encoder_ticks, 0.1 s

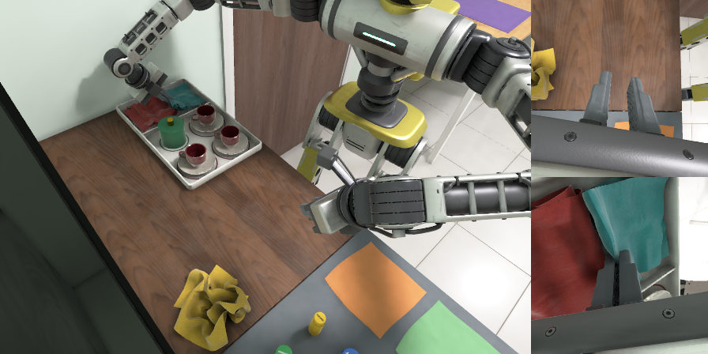R joints 74 73 -106 64 99 -94 87, 274 -553 44, -56 9 -82, -81 13 57, 2. L joints 95 42 -95 88 129 -72 -69, 456 92 240, -20 -58 -79, -95 32 0, 19. Torso joints 418. Base. Camera 813 236 750, -53 -38 -76, -63 78 5
2891,2879,837,2771,3177,975,3043,2,3134,2528,962,3054,3518,1228,1265,19,418,0,0,2048

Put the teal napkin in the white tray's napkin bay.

2879,2852,838,2731,3183,979,3029,1,3134,2528,962,3055,3518,1228,1265,19,418,0,0,2048
